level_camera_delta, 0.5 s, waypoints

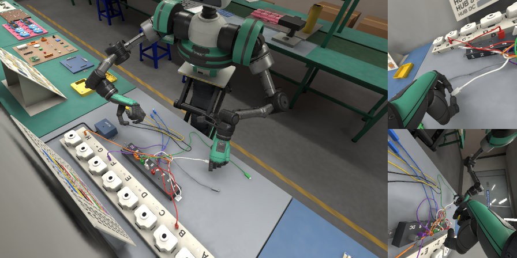R -212 636 579, 19 73 -65, 97 -3 24, 13, tips 17 27 106, 17 67 108, 6 44 75, -10 40 66, -22 39 60. L 116 749 476, -8 100 6, 18 -4 98, 2, tips 19 -35 106, 18 -58 108, 7 -45 63, -10 -43 56, -22 -42 51. Base. Camera 796, 4 74 67, 100 -6 0

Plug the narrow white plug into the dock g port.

R561493465497487499500t500500500i500500500m500500500r500500500l501500500 L432472498523542538498t501483491i504517489m500500500r500501501l500500500 B500500500
